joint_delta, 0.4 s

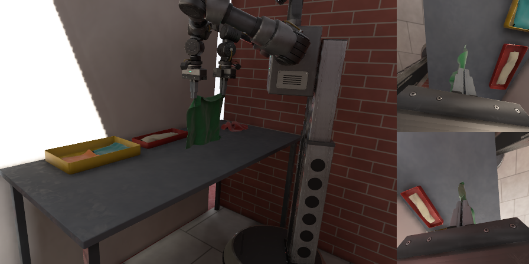R joints 115 4 -101 130 -66 11 158, 348 -36 300, 2 3 -100, -86 52 0, 2. L joints 114 23 -111 118 -68 15 64, 455 145 297, -1 -4 -100, 86 -51 1, 1. Torso joints 804. Base. Camera 172 1359 448, 20 -95 -25, -98 -22 4

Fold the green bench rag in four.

R500501500501500500499498 L500499500499500500501499
